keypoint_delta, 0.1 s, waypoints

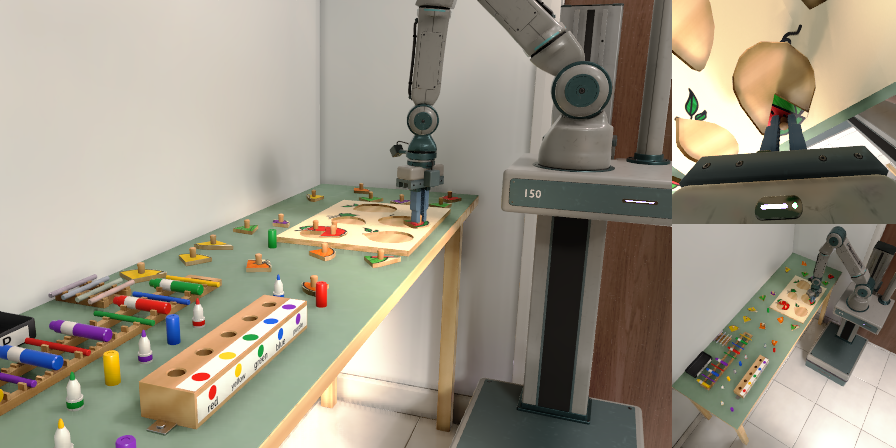R 194 338 1455, 0 100 0, 76 0 64, 11. Base. Camera 369, 0 24 97, 100 -1 0

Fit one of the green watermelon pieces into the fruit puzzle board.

R500500500509501507492501492 B500500500
